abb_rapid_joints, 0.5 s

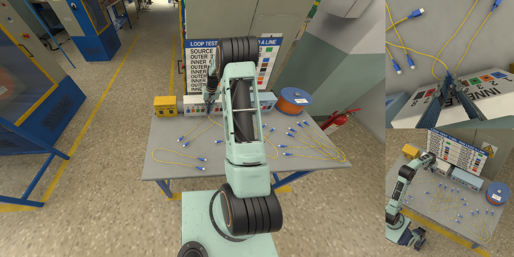R joints -2 50 -5 80 5 49 -4, 625 -10 75, 2 0 -100, 0 100 0, 12. Torso joints 422. Base. Camera -6 131 701, 61 -3 -79, -5 -100 0
MoveAbsJ [-1.8,50.0,-4.5,79.8,5.0,49.0,-4.3], vmax, fine, tool0;
g_MoveTo 11.8;
Set_torso [422.0];
Set_base [0.0,0.0,0.0];

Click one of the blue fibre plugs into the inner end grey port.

MoveAbsJ [-1.8,52.2,-4.5,75.7,4.9,50.8,-4.0], vmax, fine, tool0;
g_MoveTo 0.0;
Set_base [0.0,-0.1,0.0];
